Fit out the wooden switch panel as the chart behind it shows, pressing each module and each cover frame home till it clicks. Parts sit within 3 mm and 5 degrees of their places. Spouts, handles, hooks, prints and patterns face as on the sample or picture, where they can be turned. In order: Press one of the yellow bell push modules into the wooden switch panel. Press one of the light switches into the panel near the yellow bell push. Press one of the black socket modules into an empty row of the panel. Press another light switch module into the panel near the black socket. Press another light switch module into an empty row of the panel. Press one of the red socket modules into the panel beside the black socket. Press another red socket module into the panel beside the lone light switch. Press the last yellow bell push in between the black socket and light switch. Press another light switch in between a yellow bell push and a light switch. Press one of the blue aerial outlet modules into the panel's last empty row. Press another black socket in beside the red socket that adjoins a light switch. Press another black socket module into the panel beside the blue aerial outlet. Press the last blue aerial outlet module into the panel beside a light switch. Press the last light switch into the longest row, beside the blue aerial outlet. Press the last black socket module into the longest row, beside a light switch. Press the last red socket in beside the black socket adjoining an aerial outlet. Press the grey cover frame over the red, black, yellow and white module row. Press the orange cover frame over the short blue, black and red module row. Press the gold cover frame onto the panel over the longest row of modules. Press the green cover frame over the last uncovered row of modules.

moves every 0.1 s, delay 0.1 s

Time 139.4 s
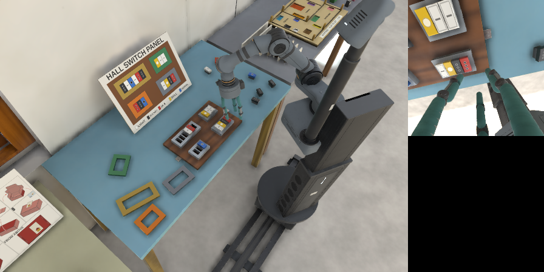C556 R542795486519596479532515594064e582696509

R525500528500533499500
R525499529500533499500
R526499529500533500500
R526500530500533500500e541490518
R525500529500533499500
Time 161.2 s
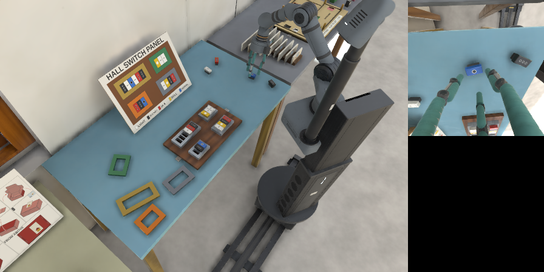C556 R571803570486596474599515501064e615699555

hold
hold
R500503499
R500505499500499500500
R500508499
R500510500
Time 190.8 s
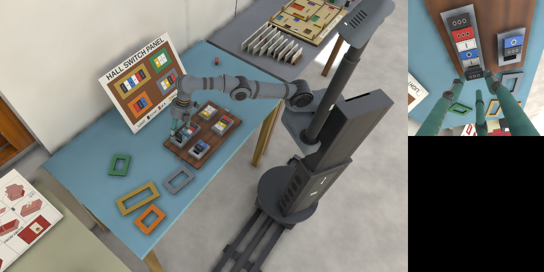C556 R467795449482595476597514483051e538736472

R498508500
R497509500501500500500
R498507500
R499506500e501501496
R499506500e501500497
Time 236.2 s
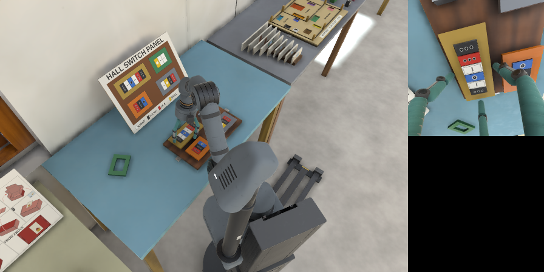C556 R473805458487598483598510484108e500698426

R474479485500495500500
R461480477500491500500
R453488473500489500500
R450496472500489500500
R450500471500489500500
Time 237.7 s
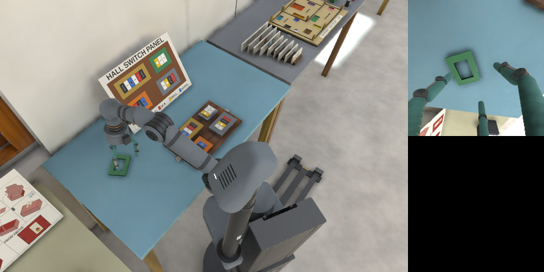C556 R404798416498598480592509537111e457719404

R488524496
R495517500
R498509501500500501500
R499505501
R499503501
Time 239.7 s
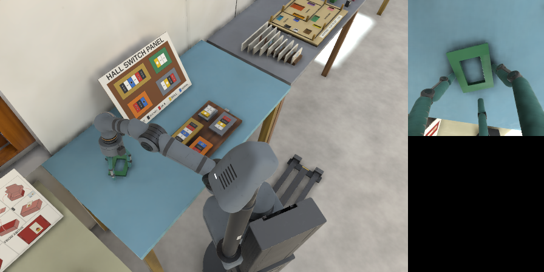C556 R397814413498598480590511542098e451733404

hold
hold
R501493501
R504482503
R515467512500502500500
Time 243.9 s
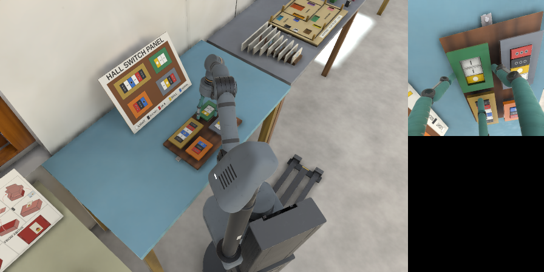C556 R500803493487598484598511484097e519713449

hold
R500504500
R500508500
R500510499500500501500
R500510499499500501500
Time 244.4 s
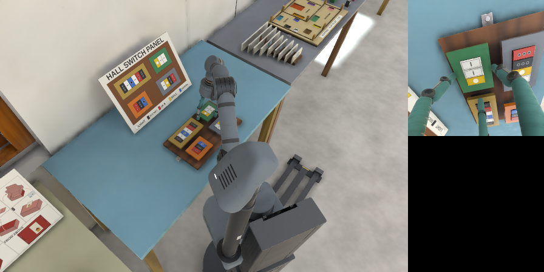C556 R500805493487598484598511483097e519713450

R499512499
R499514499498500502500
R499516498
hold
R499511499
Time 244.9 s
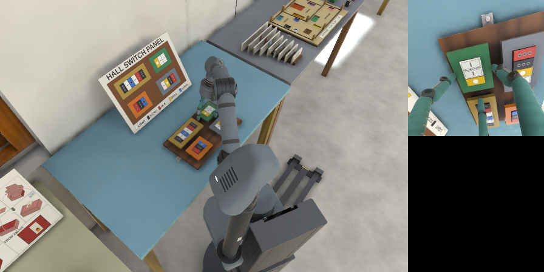C556 R501805493486598486598511484097e518714450

R499506499498500500506
R500502500
R500499500499500500510
hold
R500500499
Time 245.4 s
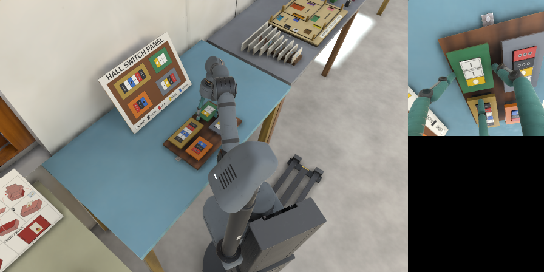C556 R501805493486598485598511484108e519713450

hold
hold
hold
R500495500
R500488500500500500520
R500477500
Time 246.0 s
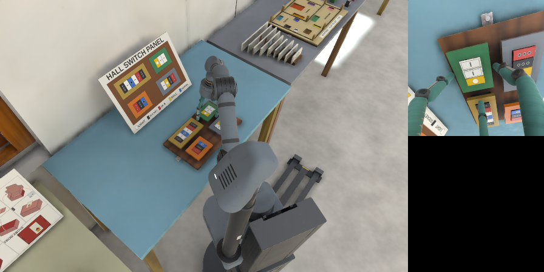C556 R501804493486598485598511484107e519713449

R500467500
R500462501
R500462500
R500463500
R500464500
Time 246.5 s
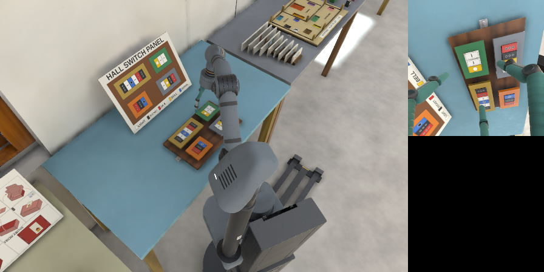C556 R501787493486598485598511484127e520707447

R500475500
R500484500
R500494500499500500500
R500499500
hold
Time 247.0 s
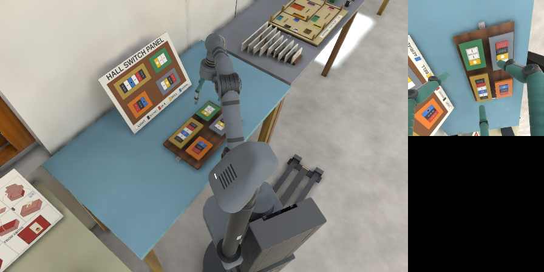C556 R501774493487598485598511483127e522705447

hold
hold
hold
hold
hold
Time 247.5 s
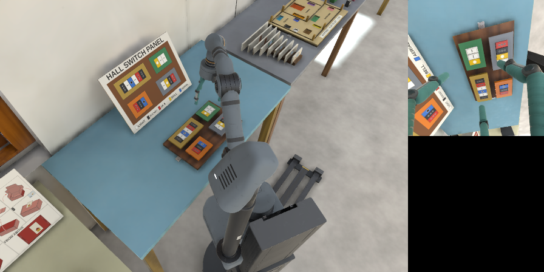C556 R501775493486598485598511483127e522705447

hold
hold
hold
hold
hold
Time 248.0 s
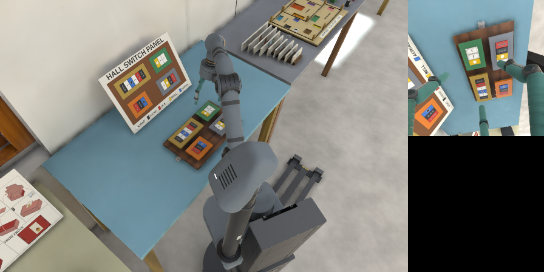C556 R501775493486598485598511483127e522705447

done
